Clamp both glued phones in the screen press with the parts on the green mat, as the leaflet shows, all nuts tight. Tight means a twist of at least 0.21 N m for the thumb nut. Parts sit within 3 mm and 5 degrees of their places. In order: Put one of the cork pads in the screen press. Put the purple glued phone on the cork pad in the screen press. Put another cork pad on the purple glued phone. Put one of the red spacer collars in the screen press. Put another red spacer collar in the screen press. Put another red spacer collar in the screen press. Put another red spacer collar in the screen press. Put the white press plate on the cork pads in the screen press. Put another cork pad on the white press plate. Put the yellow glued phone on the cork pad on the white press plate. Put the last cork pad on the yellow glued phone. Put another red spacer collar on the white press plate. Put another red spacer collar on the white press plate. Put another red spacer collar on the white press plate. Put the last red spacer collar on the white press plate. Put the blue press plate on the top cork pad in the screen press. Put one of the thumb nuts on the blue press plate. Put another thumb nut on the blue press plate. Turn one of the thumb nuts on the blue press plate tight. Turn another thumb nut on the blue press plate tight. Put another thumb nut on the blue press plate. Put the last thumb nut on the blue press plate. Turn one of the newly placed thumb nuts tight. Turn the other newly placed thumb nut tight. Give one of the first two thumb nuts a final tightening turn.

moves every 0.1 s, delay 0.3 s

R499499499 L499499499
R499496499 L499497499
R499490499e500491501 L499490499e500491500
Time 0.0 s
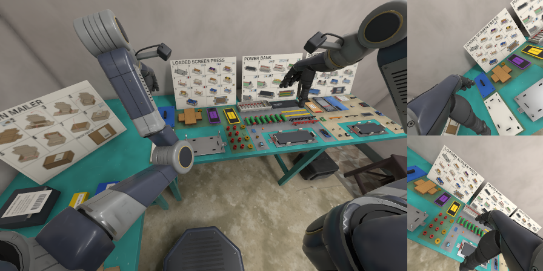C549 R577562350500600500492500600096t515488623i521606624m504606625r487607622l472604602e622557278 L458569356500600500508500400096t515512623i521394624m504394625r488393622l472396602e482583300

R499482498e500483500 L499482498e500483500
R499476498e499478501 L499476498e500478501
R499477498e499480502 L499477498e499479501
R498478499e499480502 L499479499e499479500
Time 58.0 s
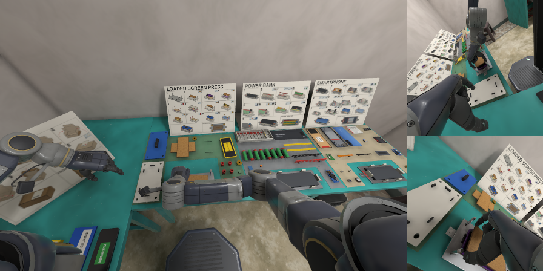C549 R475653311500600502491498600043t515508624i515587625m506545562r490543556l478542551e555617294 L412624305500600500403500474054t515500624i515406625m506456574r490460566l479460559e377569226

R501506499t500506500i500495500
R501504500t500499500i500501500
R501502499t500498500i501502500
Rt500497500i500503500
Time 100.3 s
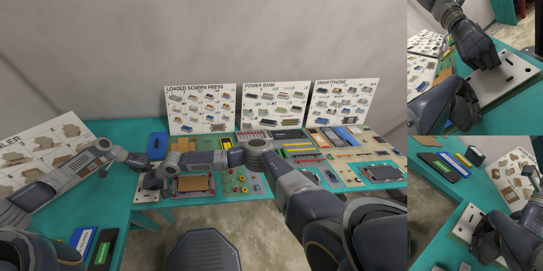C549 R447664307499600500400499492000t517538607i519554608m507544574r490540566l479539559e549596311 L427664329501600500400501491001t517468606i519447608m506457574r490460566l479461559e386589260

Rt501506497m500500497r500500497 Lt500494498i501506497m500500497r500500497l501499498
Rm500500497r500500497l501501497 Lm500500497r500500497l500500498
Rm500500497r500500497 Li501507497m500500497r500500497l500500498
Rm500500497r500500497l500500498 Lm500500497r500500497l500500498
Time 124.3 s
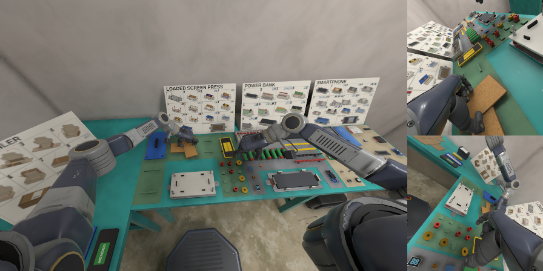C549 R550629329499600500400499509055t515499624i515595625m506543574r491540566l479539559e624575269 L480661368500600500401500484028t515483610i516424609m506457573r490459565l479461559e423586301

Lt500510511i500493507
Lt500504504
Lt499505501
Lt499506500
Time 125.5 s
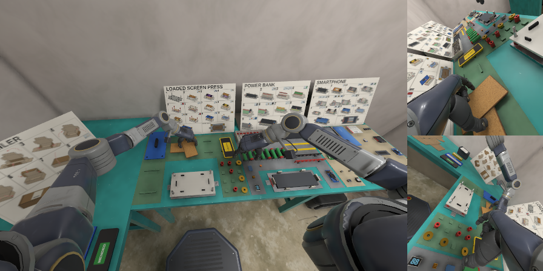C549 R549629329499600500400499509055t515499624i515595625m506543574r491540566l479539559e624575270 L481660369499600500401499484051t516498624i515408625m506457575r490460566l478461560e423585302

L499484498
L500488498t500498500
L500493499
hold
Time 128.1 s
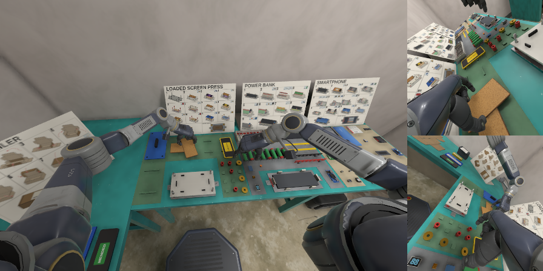C549 R550629329499600500400499509055t515499624i515595625m506543574r491540566l479539559e624575269 L480654368500600500401500484042t516492621i515414622m506457574r490460566l478461559e420583301

hold
L499503498500498500500
L499507497500495500500
L499511496500492500500e495503496
L499514496501490500500e494504496
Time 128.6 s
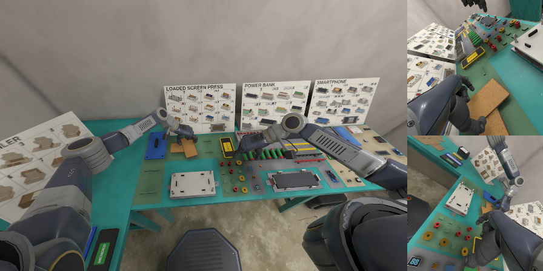C549 R550629329499600500400499509055t515499624i515595625m506543574r491540566l479539559e624575269 L480654368500600500401500484044t515493619i515413620m506457575r490460566l479461559e420583301

L498513497501492500500
L498510498
L499509498500499500500
L499511498
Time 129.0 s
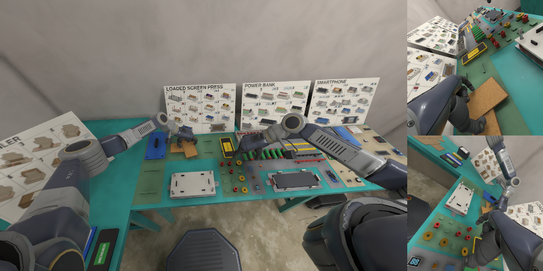C549 R550629329499600500400499509055t515499624i515595625m506543574r491540566l479539559e624575269 L480659367500600500404500473044t515493619i515413620m506457575r490460566l479461559e418585299

Lt500499500
hold
Li499500501
hold
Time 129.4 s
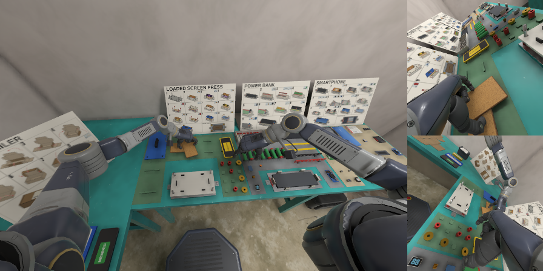C549 R550629329499600501400499509055t515499624i515595625m506543574r491540566l479539559e624575271 L480660368501600501405501470044t515494619i515413619m506457575r490460566l479461559e417586300

Li499500502
L499508498
L499505498t501498500
L499504499
L499504499
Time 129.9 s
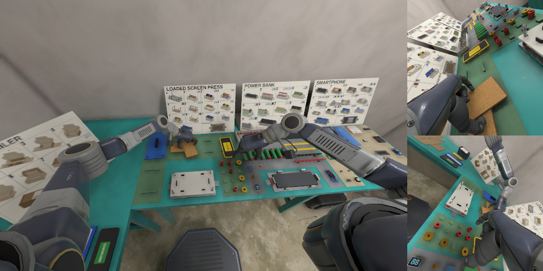C549 R550629330499600500400499509055t515499624i515595625m506543574r491540566l479539559e624575271 L480660368501600501405501470044t515494619i515413620m506457575r490460566l479461559e418586300

L499503498i500501500
L499502498
hold
hold
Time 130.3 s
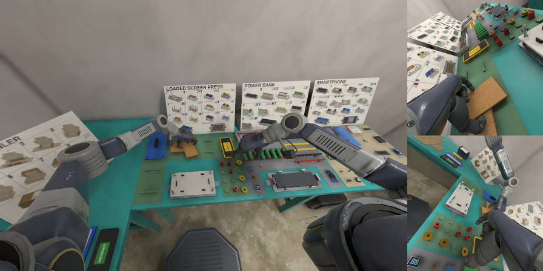C549 R550629329499600500400499509055t515499624i515595625m506543574r491540566l479539559e624575270 L480660368500600500405500470043t515492619i515413621m506457575r490460566l479461559e417586299

Lt500500501
Lt500501501
hold
Lt499501500
Lt500499497i500504494
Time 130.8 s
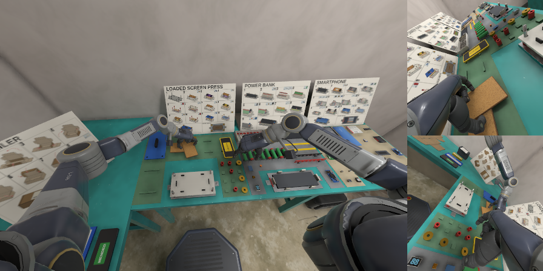C549 R550629329499600500400499509055t515499624i515595625m506543574r491540566l479539559e624575270 L480660368500600500405500470042t515492620i515413621m506457575r490460566l479461559e417586299

Lt500496492i500505492
Li500504492
Lt500497499i500501502m500500499
L500500498t500497504i501505503m500500498r500500498l500500499
L500501498t500495504i501508502m500500497r501500497l500500497
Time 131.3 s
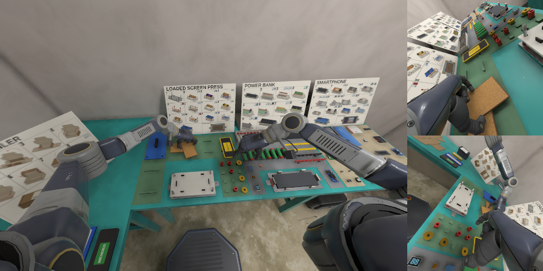C549 R550629329499600500400499509055t515499624i515595625m506543574r491540566l479539559e624575269 L480661367500600500405500470039t515491617i515417616m506457575r490460566l479461559e417586299

L499503498t500493501i501509498m500500497
L499505499t500491499i501509497m500500497r500500497l501500497
Lt501490498i502510497m500500497r500500497
L499504498m500500497r500500497l501499498
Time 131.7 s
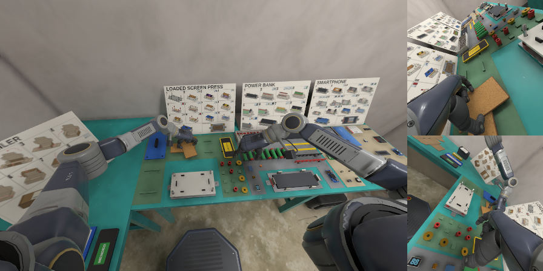C549 R550629329499600500400499509055t515499624i515595625m506543574r491540566l479539559e624575270 L480661367500600500405500470038t515490616i515417616m506456573r490460565l479461558e417586299

Li501510498m500500497r500500497l500499498
L499503498
Lm500500497r500499497l500500498
L499500499500500500500
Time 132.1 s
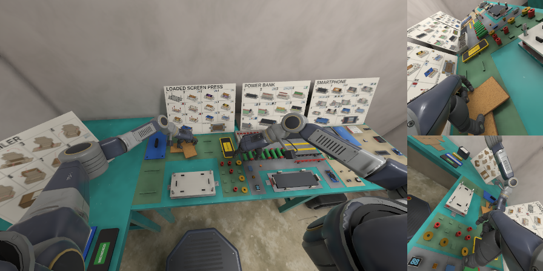C549 R550629329499600500400499509055t515499624i515595625m506543574r491540566l479539559e624575270 L480661368500600500405500470038t515490615i515417615m506456569r490460561l479460555e418586299

Lm500500497l500499498
L500501498500500499500m500499498r499499498
L500499498
L499498498
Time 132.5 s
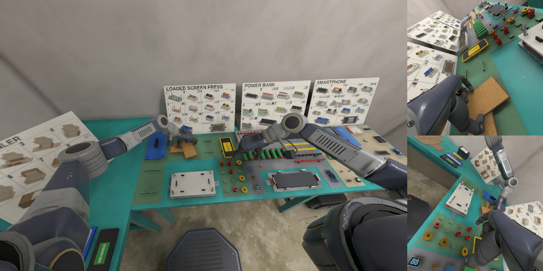C549 R550629329499600500400499509055t515499624i515595625m506543574r491540566l479539559e624575270 L480661368499600500405499470038t516490615i515417615m506456565r491459558l479460552e418586299

L499496498m500499499r500498499
L500493499
L499487499
L498481499500501500500
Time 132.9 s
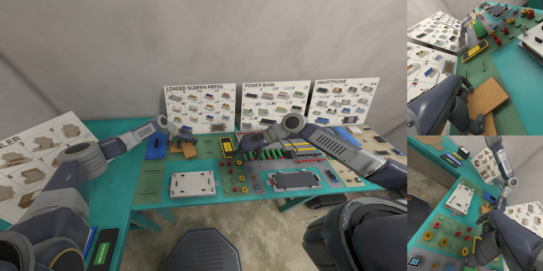C549 R550629329499600500400499509055t515499624i515595625m506543574r491540566l479539559e624575269 L480660367500600500405500470038t516490615i515417615m506455564r490458556l478459551e417586299

L495477500500505499500
L491477501500508499500
L486486502500511500500
L484498503500513500500e511497507
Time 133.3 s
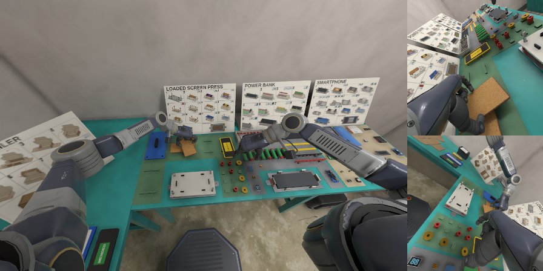C549 R550629329499600500400499509055t515499624i515595625m506543574r491540566l479539559e624575269 L479654367500600500404500472039t516490615i515417615m506455563r490457556l478459551e415584299

L488512501500511499500
L493520501500507500500
L497521499
L499517499
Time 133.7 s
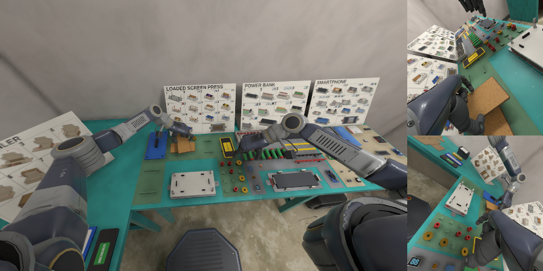C549 R550629329499600500400499509055t515499624i515595625m506543574r491540566l479539559e624575269 L474650369501600500401501488039t516490615i515417615m506455563r490457556l478459551e417581300

L499512498500500500500
L500506498
hold
L499500499
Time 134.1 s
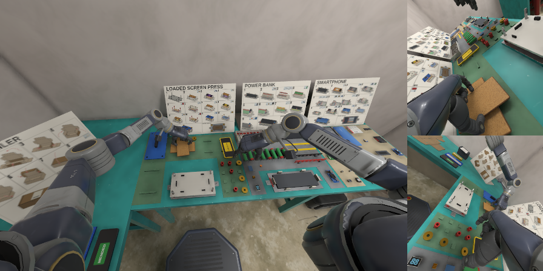C549 R550629329499600500400499509055t515499624i515595625m506543574r491540566l479539559e624575269 L473659369501600500400501492039t516490615i515417615m506455563r490457556l478459551e422586301

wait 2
Lt500493500i501508499
Lt500498500i500503500
Lt500501501i500499501
Lt500502504i500497504
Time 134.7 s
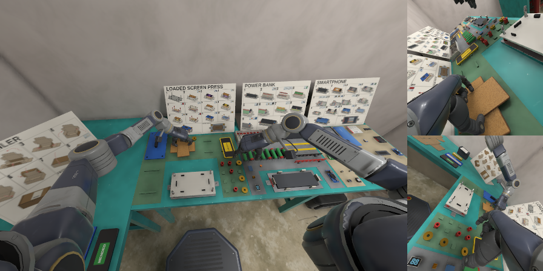C549 R550629329499600500400499509055t515499624i515595625m506543574r491540566l479539559e624575269 L473660369501600500400501492039t516490615i515417615m506455563r490457556l478459551e423586301

Lt500503506i500496506
Lt500507507i500495508m500501504r500502504l500500502
Lt494507505m500502507l500501503
Lt498504503i500495504m500502507r500502507l501502506
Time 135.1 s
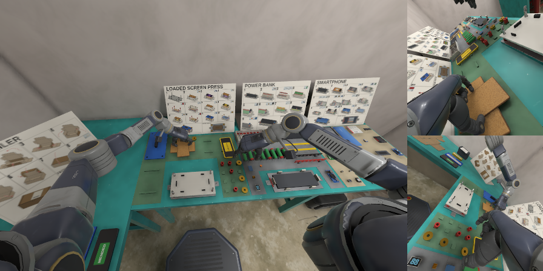C549 R550629329499600500400499509055t515499624i515595625m506543574r491540566l479539559e624575269 L473660369501600500400501492040t516491617i515416617m506455563r490457556l478459551e423586301

Lt500503501i500495502m500501507
Lt504501500l500500503
Lt506501499r500500502l500500502
Lt502501499i500499499m500499502r500500503l500500502
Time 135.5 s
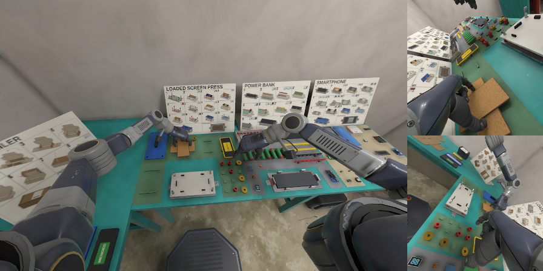C549 R550629329499600500400499509055t515499624i515595625m506543574r491540566l479539559e624575270 L473660369501600500400501492049t513497624i515410625m506457569r490459560l478460555e423586302

Lt500498500i500499500
Lt499493501i500505501m500500499r500500499l501500500
Lt500489501i501510501m500500497r500500497l501500497
R498500500 L499501498t500488501i501512501
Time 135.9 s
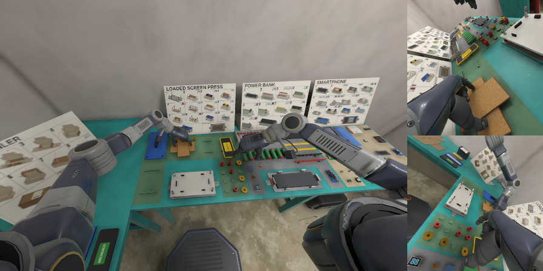C549 R550629329499600500400499509055t515499624i515595625m506543574r491540566l479539559e624575269 L473660369500600500400500493051t516498624i515406626m506457574r490459565l478461558e423586301

R489502503500499500500 L497493496t500489500m500500497r500500497
R478506506 L494485492t500494499i500503500m500500497r500500497l500500498
R465510509500498500500 L485480484500499500500t500503498i500494499m500500497l500500498e469489487
R455512511500497500500 L475480475500498500500t500513500m500500504r500500502l500500503
